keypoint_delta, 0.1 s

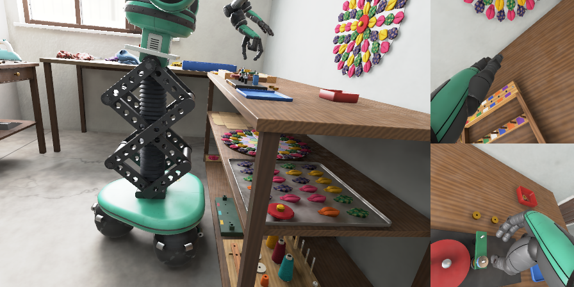R 162 -19 1250, 0 100 0, 94 0 -35, 32, tips 15 23 125, 24 70 125, 7 70 125, -10 40 66, -21 39 59. L 212 -138 1573, 0 100 0, -100 0 -7, 29, tips 56 -104 74, 27 -143 97, 5 -153 102, -18 -145 97, -39 -121 88. Base. Camera 916, 3 31 95, 100 -9 0

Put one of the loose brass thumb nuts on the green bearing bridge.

R550507479493501493506501506t500500500i500500500m500500500r500500500l500500500 L501500499495500500504500500t500500500i500499500m500500500r500500500l500498497 B500500500
